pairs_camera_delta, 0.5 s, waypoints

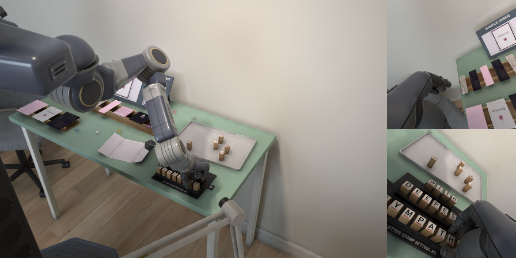R -8 172 1094, 0 82 57, 56 -48 68, 11, tips 15 29 124, 15 65 125, 7 43 71, -10 41 63, -22 40 56. L -680 -302 1274, 0 82 57, -30 54 -78, 96, tips 15 12 123, 21 -106 124, 4 -106 125, -13 -107 122, -28 -104 102. Base. Camera 801, 0 -82 -57

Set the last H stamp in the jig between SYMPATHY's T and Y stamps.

R: position x=+0 y=-31 z=-21 grip=+1 thumb thumb_x=+0 thumb_y=+0 thumb_z=+0 index index_x=+0 index_y=+0 index_z=+0 middle middle_x=+0 middle_y=+0 middle_z=+2 ring ring_x=+0 ring_y=+0 ring_z=+3 little little_x=+1 little_y=+0 little_z=+2 | L: position x=+0 y=+0 z=+0 | base forward=+0 left=+0 turn_left=+0.0
